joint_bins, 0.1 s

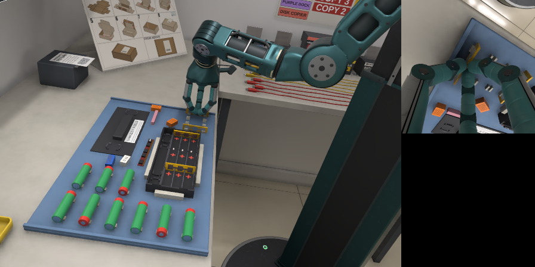R joints 64 17 77 -38 -80 -109, 207 -410 851, 0 0 -100, 68 74 0, 2, tips 0 -12 153, 7 4 152, -7 4 152. Torso joints 779. Base. Camera 769 194 1296, -59 -60 -54, -77 62 14

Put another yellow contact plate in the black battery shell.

128 128 128 128 128 128 0 128 128 127 128 128 128 129 128 128 128 128 128 128
